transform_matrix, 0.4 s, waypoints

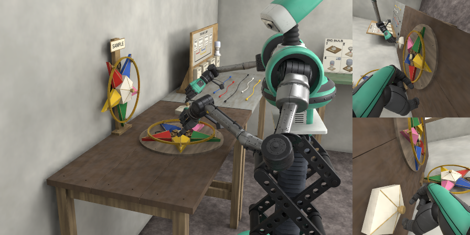R 504 -564 81, 63 -13 -76, 21 98 0, 21, tips 15 21 124, 15 73 126, 7 43 74, -10 40 66, -21 39 60. L 438 124 146, 62 -8 -78, 13 99 0, 11, tips 15 -28 124, 15 -66 125, 6 -43 74, -10 -40 66, -22 -39 59. Base. Camera 215 1582 720, 16 -93 -33, -99 -17 0
right matrix: -0.747 0.207 0.632 0.504 0.158 0.978 -0.133 -0.564 -0.646 0.001 -0.764 0.081; gripper: 0.021; thumb: 0.015 0.021 0.124; index: 0.015 0.073 0.126; middle: 0.007 0.043 0.074; ring: -0.010 0.040 0.066; little: -0.021 0.039 0.060
left matrix: -0.773 0.129 0.621 0.438 0.103 0.992 -0.078 0.124 -0.626 0.004 -0.780 0.146; gripper: 0.011; thumb: 0.015 -0.028 0.124; index: 0.015 -0.066 0.125; middle: 0.006 -0.043 0.074; ring: -0.010 -0.040 0.066; little: -0.022 -0.039 0.059
base: 0.000 0.000 0.000

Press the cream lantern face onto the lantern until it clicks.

right matrix: -0.747 0.207 0.632 0.504 0.158 0.978 -0.134 -0.564 -0.646 0.000 -0.764 0.059; thumb: 0.015 0.022 0.124; index: 0.015 0.072 0.126; ring: -0.010 0.040 0.065
left middle: 0.006 -0.044 0.074; ring: -0.010 -0.041 0.065; little: -0.021 -0.039 0.059
